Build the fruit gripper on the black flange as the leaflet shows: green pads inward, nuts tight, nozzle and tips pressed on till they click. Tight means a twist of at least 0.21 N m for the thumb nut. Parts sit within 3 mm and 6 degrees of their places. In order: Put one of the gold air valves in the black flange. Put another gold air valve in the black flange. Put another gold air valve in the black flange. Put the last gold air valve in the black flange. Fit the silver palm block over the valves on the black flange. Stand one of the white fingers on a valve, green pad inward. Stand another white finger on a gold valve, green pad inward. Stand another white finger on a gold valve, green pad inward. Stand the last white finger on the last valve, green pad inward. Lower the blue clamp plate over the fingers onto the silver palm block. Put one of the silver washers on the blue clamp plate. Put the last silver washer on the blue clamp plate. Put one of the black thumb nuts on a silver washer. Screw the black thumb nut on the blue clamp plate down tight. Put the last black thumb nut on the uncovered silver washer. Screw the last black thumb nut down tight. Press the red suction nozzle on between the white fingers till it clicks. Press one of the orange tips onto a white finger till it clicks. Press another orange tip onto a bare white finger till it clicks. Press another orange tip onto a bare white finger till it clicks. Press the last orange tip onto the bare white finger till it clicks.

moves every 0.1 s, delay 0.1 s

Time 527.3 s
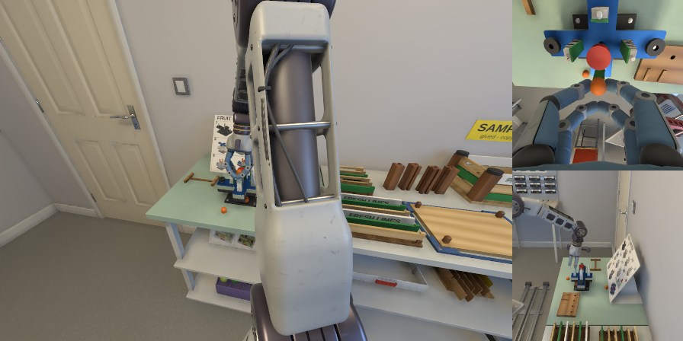C531 R485590390488597481598509484014t519487646i518516646m482505643r482495643e509484321 E448531

hold
hold
hold
R500501499t500526486m500474483
R500498499
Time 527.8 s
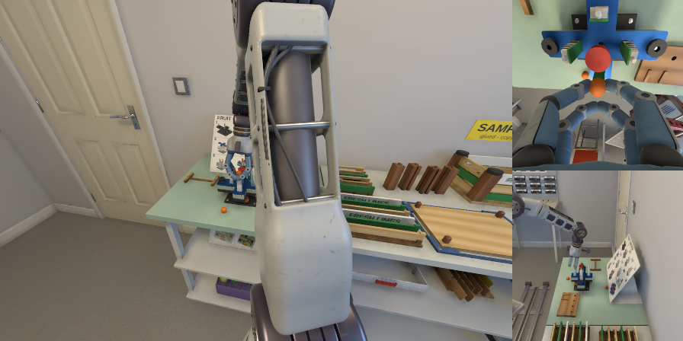C531 R485591390488597481598509484014t518486646i518516645m482505643r482495643e509484321 E448531

hold
R499499500
hold
hold
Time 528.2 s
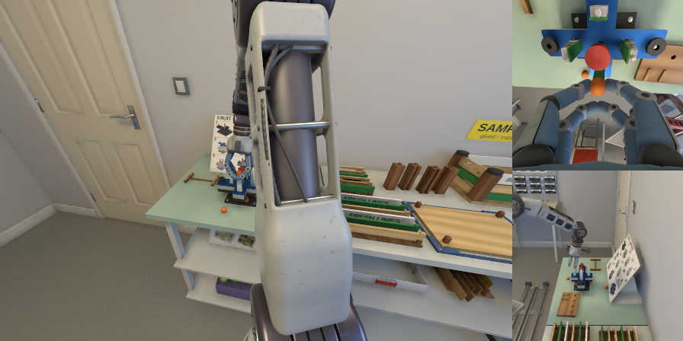C531 R485591390488597480598509484014t519487646i518516646m482505643r482495643e509484321 E448531

hold
R500498500
hold
hold
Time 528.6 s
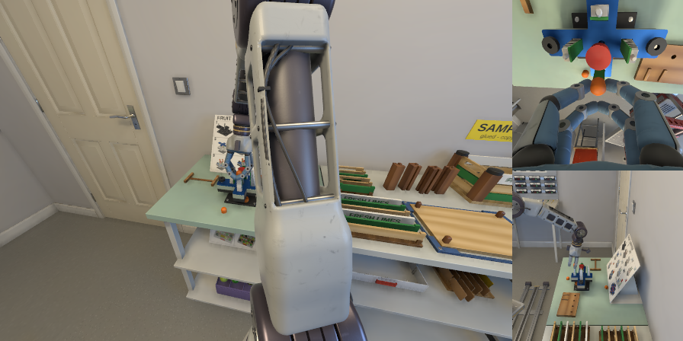C531 R485590390488597480598509484014t519487646i518516646m482505643r482495643e509484321 E448531

Rt500524487i500465480m500475484r500525484
hold
R500500500
R500503500
R500507500
R500507500
R500505500t500525486i500464480m500474483r500526483
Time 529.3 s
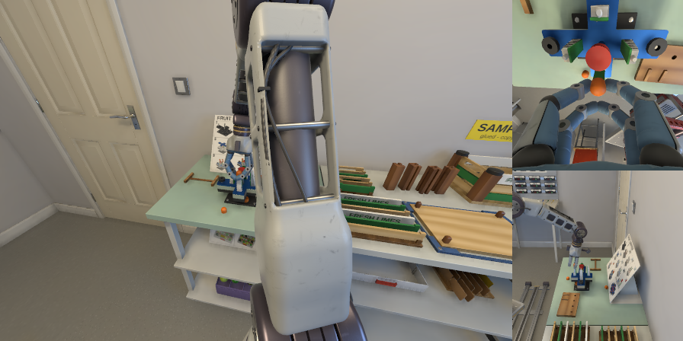C531 R484591390488597481598509484014t519486646i518516645m482505643r482495643e509484321 E448531

R500502500
R500500499
hold
hold
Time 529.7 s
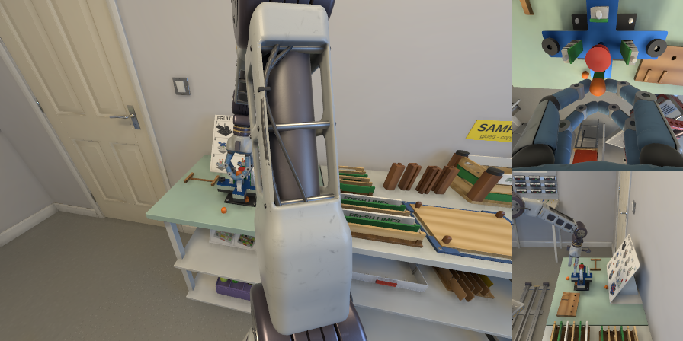C531 R485591390488597481598509484014t519486646i518516645m482505643r482495643e509484321 E448531

hold
Rt500514494i500480492m500486492r500514492
Rt500499500i500499500m500499500r500501500
R500501500i500501500m500501500r500499500
hold
Rt500500499
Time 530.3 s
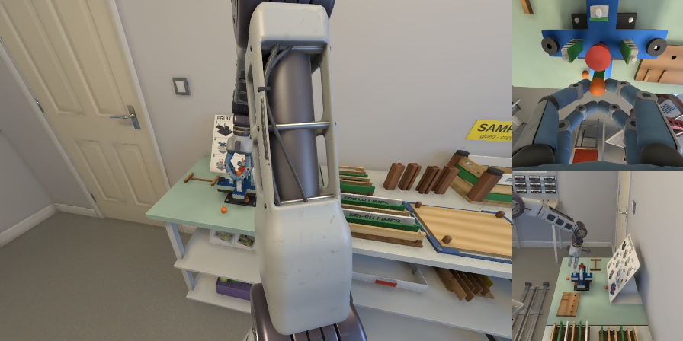C531 R485591390488597481598509484018t519484646i518518646m482507644r482493644e509484321 E448531

Ri500500499m500500499r500500499
Rt500495500i500504500m500504500r500495500
Rt500493501i500507501m500511502r500489502
Rm500512503r500488503
Rt500498501i500503501m500511503r500490503
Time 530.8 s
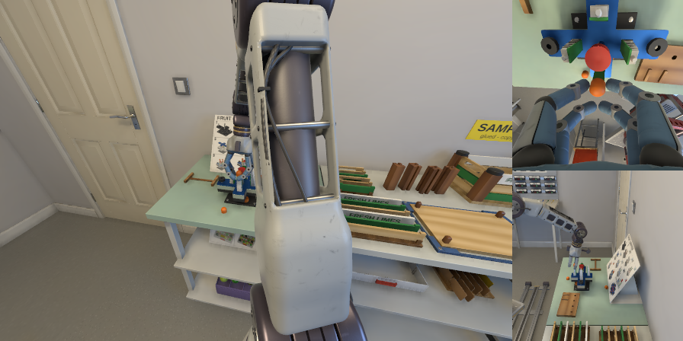C531 R485591390488597480598509484025t519480646i518521646m482510644r482489643e509484321 E448531

Ri500499500
Ri500498500r500497501
R500495500m500502500
R500487500
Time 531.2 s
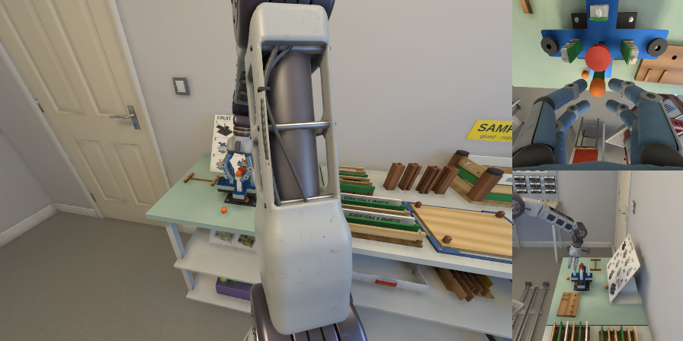C531 R485591390488597480598509484029t519478647i518523647m482521647r482479646e509484321 E448531

R497478497501501499500
R492471493502502498500
R483482486506505495500
R472508478510509493500
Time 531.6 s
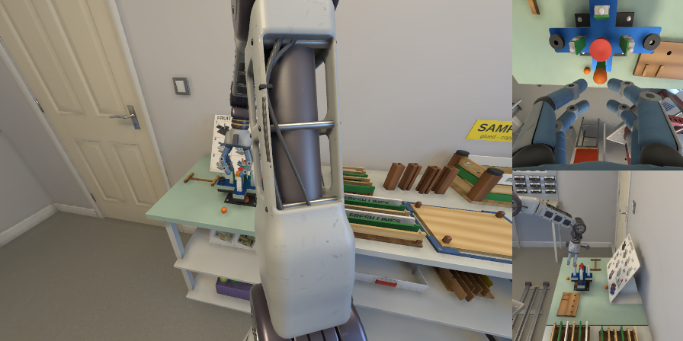C531 R483583389489598482598508483029t519478647i518522647m482522646r482479646e509482316 E448531

R467533474511511492500
R470546477511510492500
R478552484508508494500
R487554491505504497500
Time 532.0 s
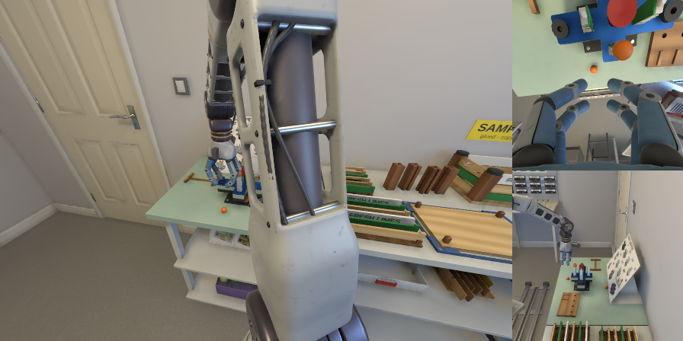C531 R471596379499600499595500469029t519478647i518522647m482522646r482479647e502480309 E448531

R495551497
R499542500501501500500
R500531500
R500520500
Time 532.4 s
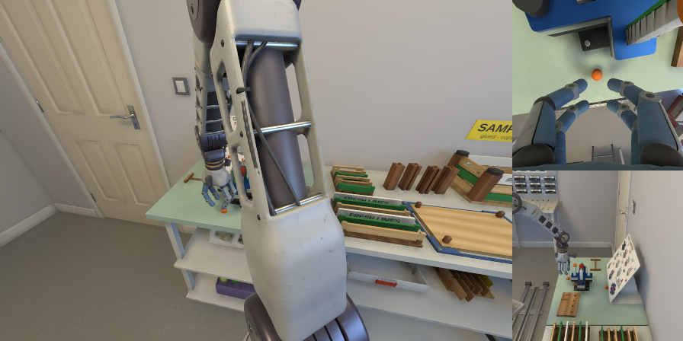C531 R469615378501600502594500466029t519478647i518522647m482522646r482479647e497484318 E448531

R500511500
hold
hold
hold
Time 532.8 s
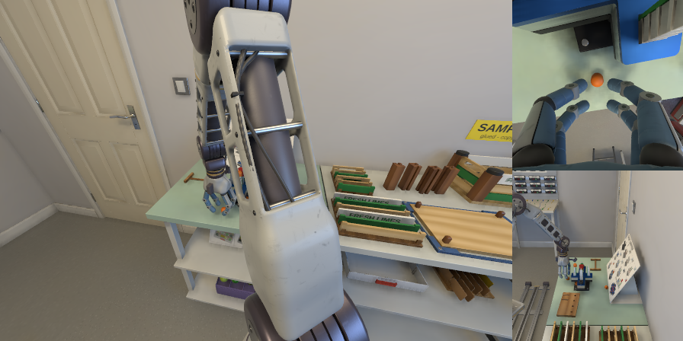C531 R469619378501600502594500466029t519478647i518522647m482522646r482479647e496485320 E448531

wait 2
R499507499
R499514499
R499515499
R500511500
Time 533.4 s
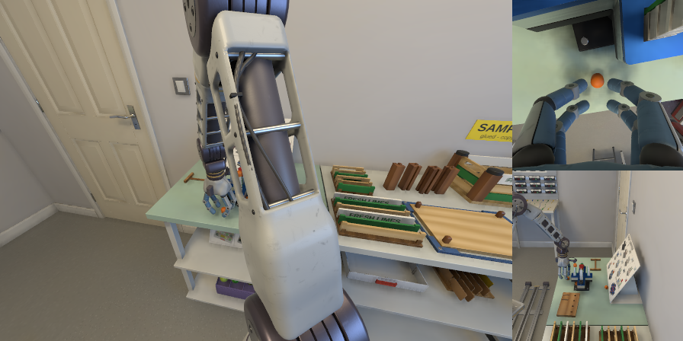C531 R468622378501600502594500466029t519478647i518522647m482522646r482479647e495487322 E448531

R500506500
hold
R500500500
hold
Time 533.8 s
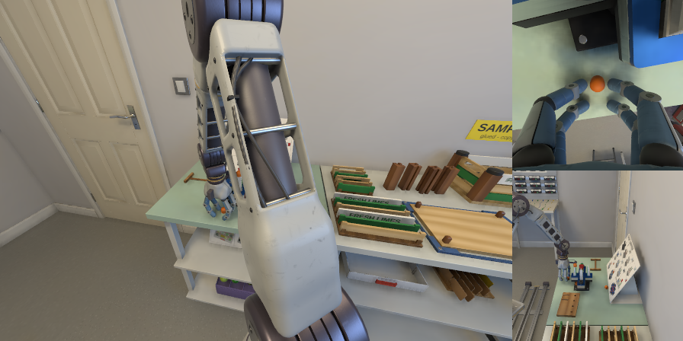C531 R468625378501600502594500466029t519478647i518522647m482522646r482479646e494488323 E448531

Rt500502500i500498500m500499500r500501500
Rt500506500i500495500m500495500r500505500
Rt500509500i500492500m500492500r500508500
Rt500506500i500495500m500490500r500505500
Rt500501500i500499500m500495500r500505500
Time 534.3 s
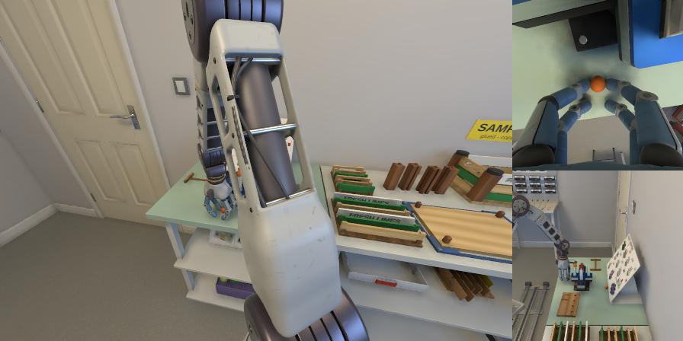C531 R468625378501600502594500466019t519483647i518518647m482517647r482484647e494488323 E448531

Rt500503499i500498499r500502500
Rt500513495i500482493m500487494r500515494
Rt500524489i500468484m500473485r500528485
R500499500t500529485i500460477m500467479r500533479
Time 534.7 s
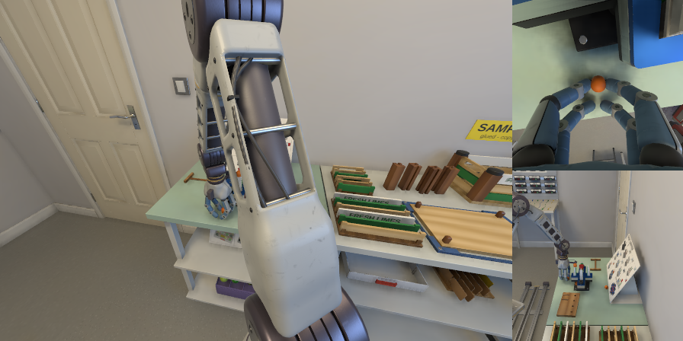C531 R468625378501600502594500466016t519486647i518518647m482506643r482494643e494488323 E448531

R500490500t499526486i500463479m500475484r500525484
R500479499t499525487i500464481m500477486r500523486
R500462499t500523488i500466482m500479487r500522487
R500450500i500467483m500480488r500521488
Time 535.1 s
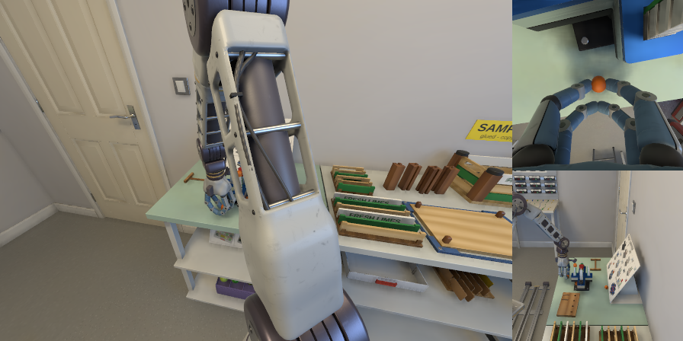C531 R468616377501600502594500466015t518486647i518518647m482505643r482495643e497484318 E448531

R501440504499503500500t500522489i500467484m500480489r500520489
R502439510499508500500i500468484m500481489r500519489
R506447525500518501500
R509458539500526500500t500521490m500481490r500519490
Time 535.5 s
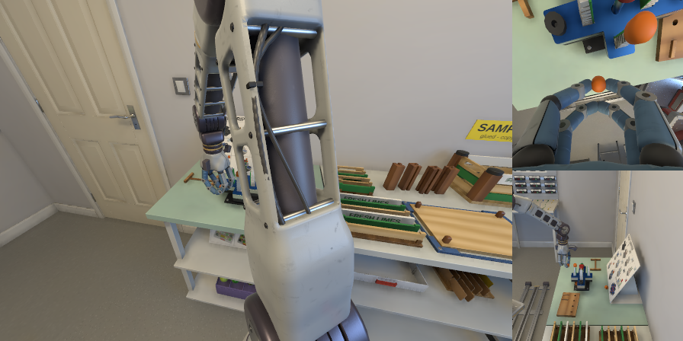C531 R469595380500600502591500459015t518486647i518518647m482505643r482495643e502480309 E448531

R510470546500530500500
R509477542500529500500i500469485m500482490
R508489534501523500500
R506500525501517500500t500520490r500518490
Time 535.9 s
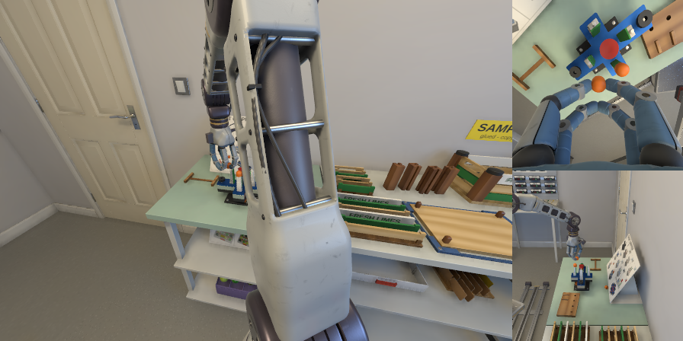C531 R472583398500600502568501426016t518486647i518518647m482505643r482495643e503481314 E448531

R503509514500509500500i499470486m500483491
R501512506i499470486r500517491
R500508501t501520491i499470486
R500503500501500500500
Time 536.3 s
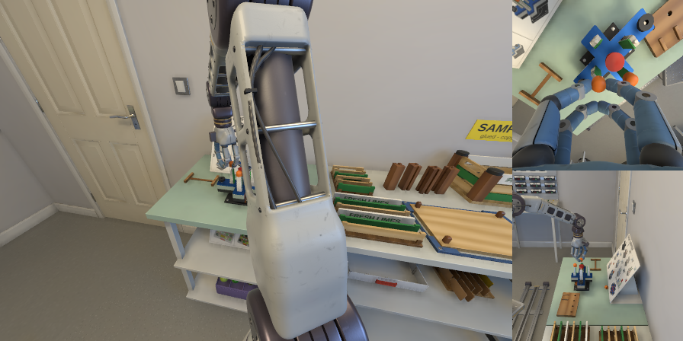C531 R474586403501600501559501419016t518486647i518518647m482505643r482495643e502484320 E448531

hold
hold
Rt499519491i499471486m500484491
hold
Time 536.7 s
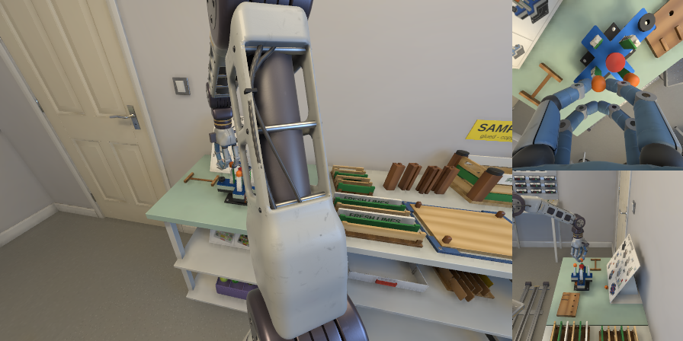C531 R474586403501600502559501419016t519486647i518518647m482505643r482495643e502484320 E448531

hold
R499503501
R499506502499500500500
R499508502i499471487r500516491
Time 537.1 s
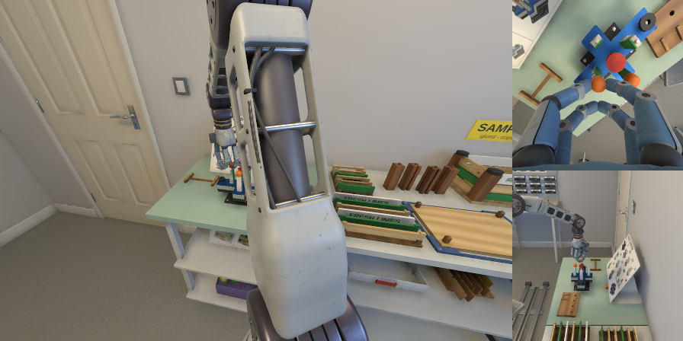C531 R473587403501600502559501419016t518486647i518518647m482505643r482495643e502485321 E448531

R500506501
R500504500t501519491i499471487
Ri499471487
Ri499471486r500517491
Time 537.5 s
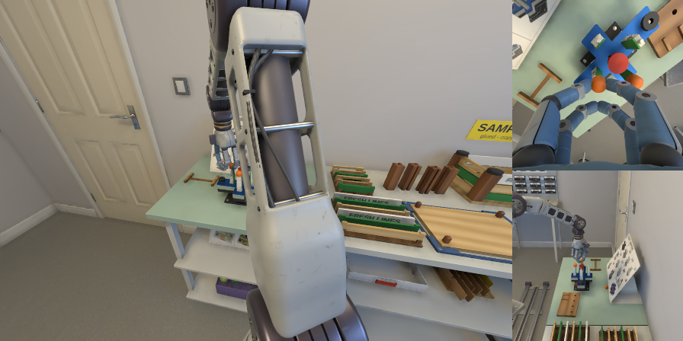C531 R473588403501600502559501419016t519486647i518518647m482505643r482495643e502485322 E448531

Ri499471486
R500504500i499470486m500483491
R500506500t500520491i499470486
R500508500i499470486
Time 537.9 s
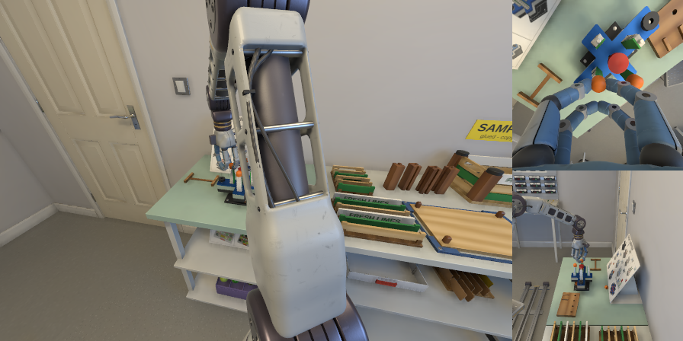C531 R473589403501600502559501419016t519486647i518518646m482505643r482495643e501485322 E448531

R500510500i499470486
R500510500i499470486
R501507499i499472487
Rt499519491i499472487m500484491
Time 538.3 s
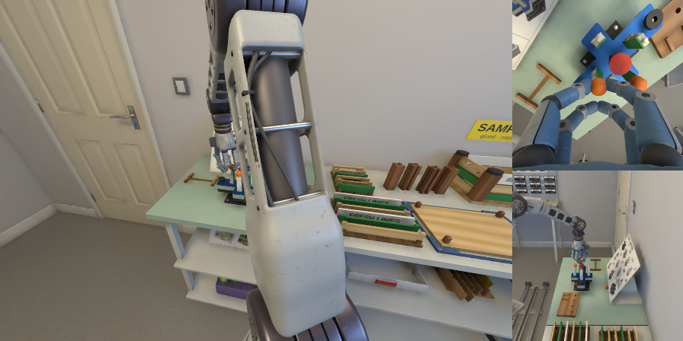C531 R473591403501600502559501419014t519487647i518517646m482505643r482495643e501486322 E448531

Ri499472487r500516491
R500504500i499473487
Ri499473487
Ri499473487
Ri499472487
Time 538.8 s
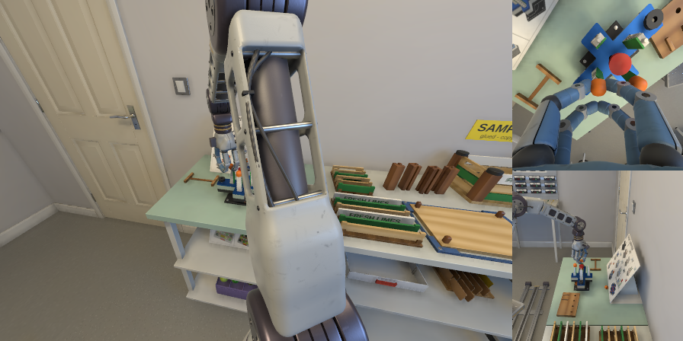C531 R473591403501600502559501419014t518487647i518517646m482505643r482495643e501486322 E448531

R500501499i499472487r500517491
R500498499i498472487
Ri498472487
R501499500i498472487
Rt501519491i498472487
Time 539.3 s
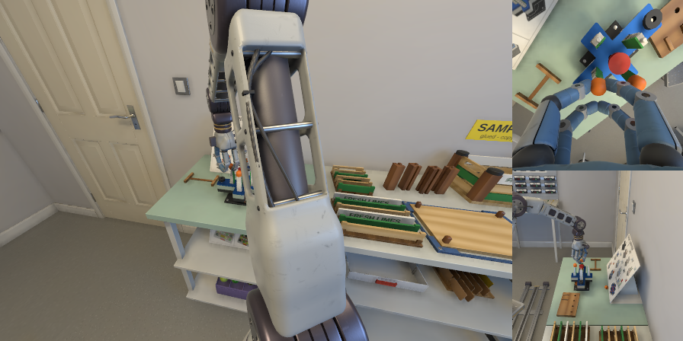C531 R473590403501600501559501419014t518487647i518517646m482505643r482495643e501485322 E448531

Ri498472487r500516491
Ri498473487
R500499500i498473487
Ri498473487
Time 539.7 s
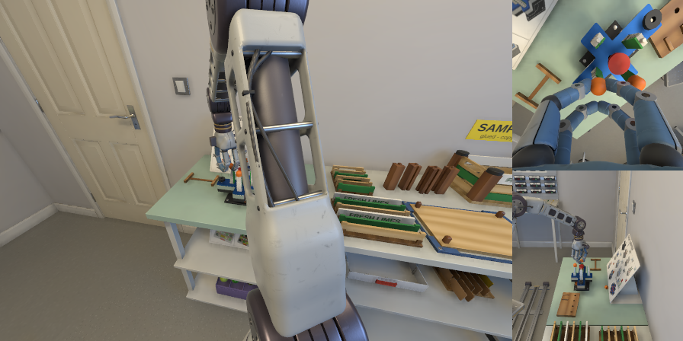C531 R473590403501600501559501419014t519487647i518517646m482505643r482495643e501485322 E448531

R500499500i498473487
Ri498473487
Ri498473487
Ri498473487
Ri498473487
R500496500i498473487
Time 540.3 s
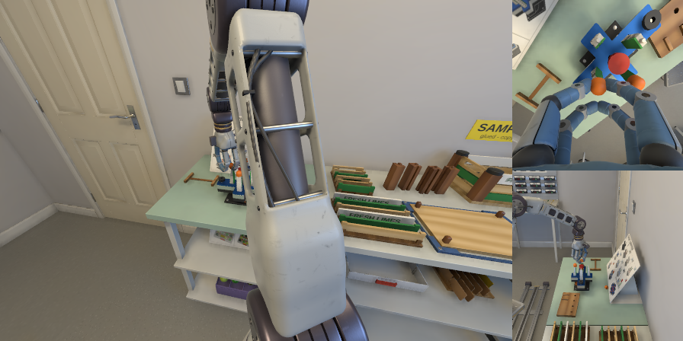C531 R473590403501600501559501419014t519487647i518517646m482505643r482495643e501485322 E448531

R500492500i498473487
R500491500i498473487
R500493500t499519491i498473487
R500495500i498473487
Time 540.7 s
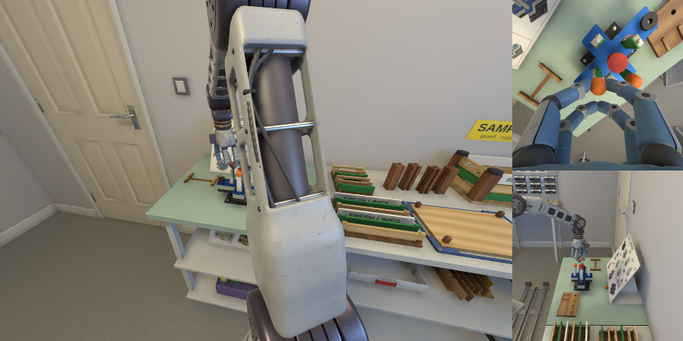C531 R473587403501600501559501419014t519487647i518517646m482505643r482495643e502485321 E448531

Ri499473487
Ri498473487
Ri498473487
Ri498473487
Ri498473487
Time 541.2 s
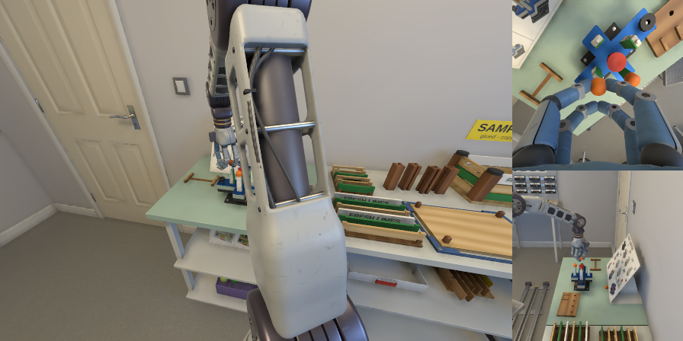C531 R473586403501600501559501419014t518487647i518517646m482505643r482495643e502485321 E448531

Ri498473487
Ri498473487
Ri498473487
R501501500499500503500i498473487
R502501501497500507500i498473487
R503502502494500512500i498473487
R503502503493500516500i498473487
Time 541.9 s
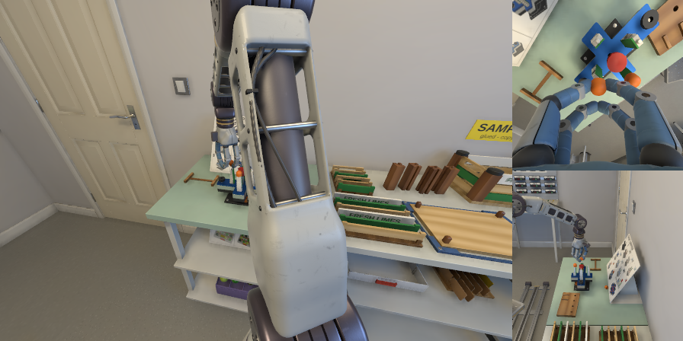C531 R474586403492600497559502419014t518487647i518517646m482505643r482495643e504485322 E448531

R503503503494500515500i498473487
R502504502496500511500i498473487
R501506501i498473487
R501507500499500502500i498473487
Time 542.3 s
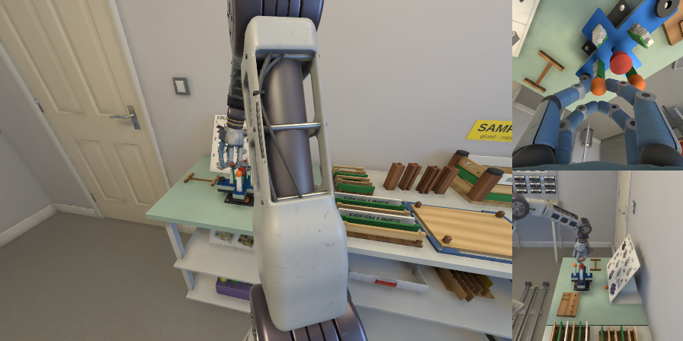C531 R474588404477597491558506419014t518487647i518517646m482505643r482495643e507487326 E448531

R500505500i498473487
R500503500i498473488
Rt501519491i498473488
Ri497473488
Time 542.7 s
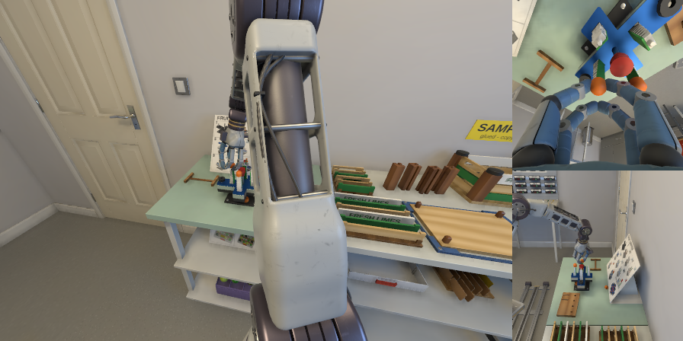C531 R474589404476597491558506419014t518487647i518517646m482505643r482495643e507487327 E448531

Ri497473488
R500504500i497473488
R500507500i497473488
R500509500i497473488
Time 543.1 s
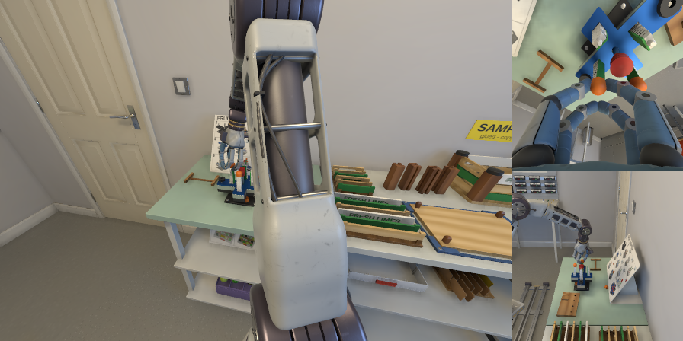C531 R474589404476597491558506419014t519487647i518517646m482505643r482495643e507487327 E448531

R500510499i497473488
R499508500t499512494i500479490m500485492r500515492
R499508500t499510496i500483493m500489495r500511495
Rm500488494r500512494
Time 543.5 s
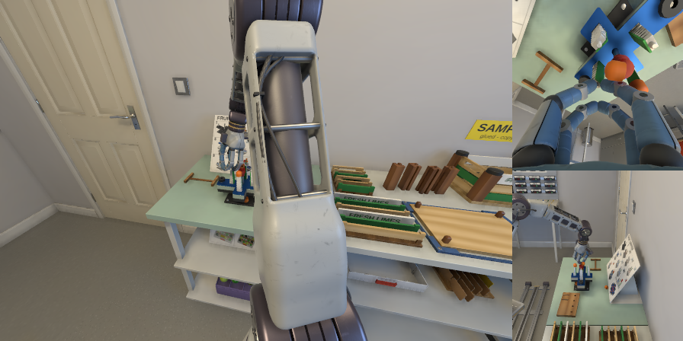C531 R474590404476597491558507419004t519492644i518512645m482505643r482495643e507487327 E448531

Rt500510496i500481492
hold
hold
R499502499t500509496i500482492m500489494r500512494
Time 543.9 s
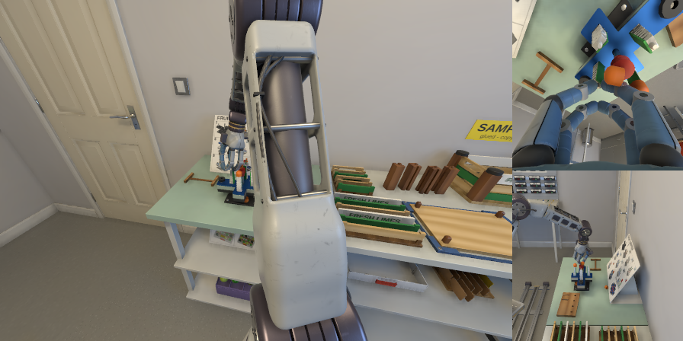C531 R474590405476597491558507419004t518493644i518513645m482505643r482494643e507487327 E448531

R499498499
R499498499m500489495r500511495
Rt500508496i500483492m500490495r500510495
Rt500508497i500484494m500491496r500509496
Ri500485494
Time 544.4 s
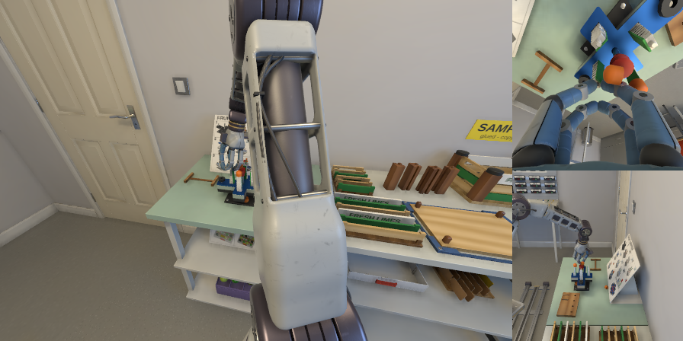C531 R474590404476597490558506419004t518492645i518512646m482506644r482494644e507487327 E448531

Rt500507497i500486494m500492496r500508496
R499499500t500501499i500492496m500498499r500502499
Rt500491501i500504499m500510502r500490502
Rt500484502i500512501m500518503r500482503
Rt500484502i500514501m500518503r500482503
Ri500511501
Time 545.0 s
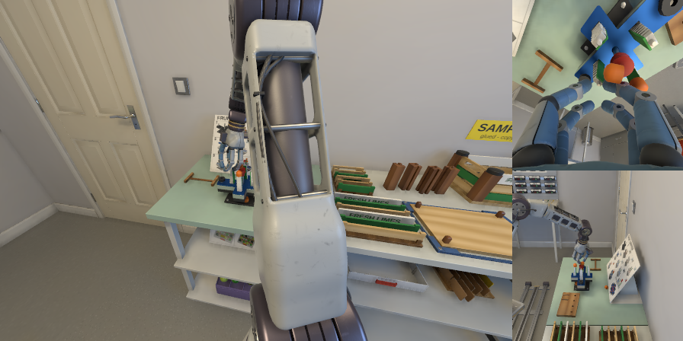C531 R474589404476597490558506419026t518478647i518521646m482520646r482480646e507487327 E448531

Ri500505500
Rt500499500i500501500m500502500r500498500
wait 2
R500498500
R500491501
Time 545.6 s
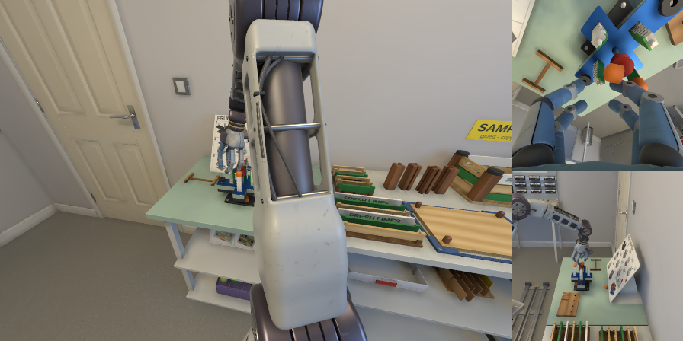C531 R474589404476597490558506419035t518475647i518525647m482525647r482475647e507487327 E448531

R499482504500500499500
R496473516501500498500
R491467530501500496500
R488465542502500494500
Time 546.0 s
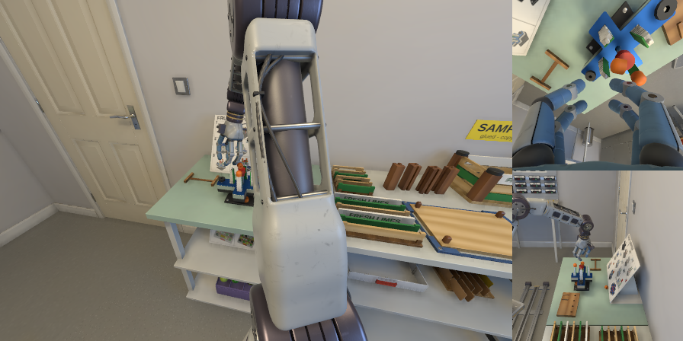C531 R472579410479597491558505419035t518475647i518525647m482525647r482475647e506488328 E448531

R487466546502500494500
R488471541503500495500
R490477534502500496500
R493484523502500497500
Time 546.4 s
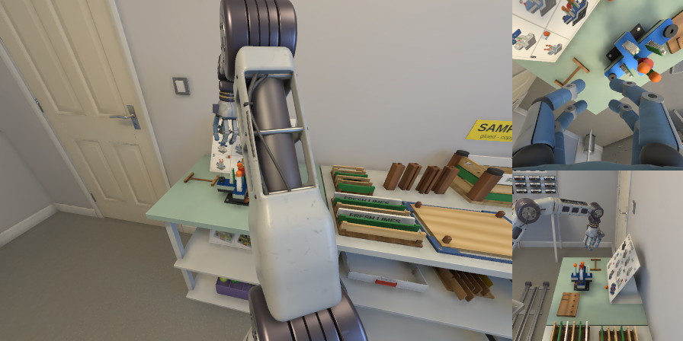C531 R468568425486599494558504419035t518475647i518525647m482525647r482475647e502494337 E448531

R496491515501500498500
R498495506
hold
hold
